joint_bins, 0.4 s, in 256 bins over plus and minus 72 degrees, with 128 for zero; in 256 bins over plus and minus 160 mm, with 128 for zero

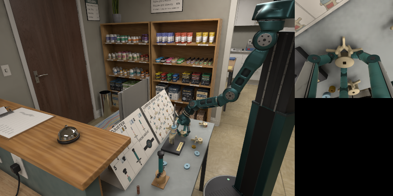R joints 53 14 53 38 -40 118, 355 -292 20, 0 0 -100, -97 25 0, 35, tips 0 -25 152, 24 14 152, -22 12 152. Torso joints 833. Base. Camera 966 709 780, -29 -88 -37, -95 32 -3

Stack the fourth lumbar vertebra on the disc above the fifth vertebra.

128 122 148 119 116 141 36 128 128 128 128 128 128 128 128 128 128 128 128 128
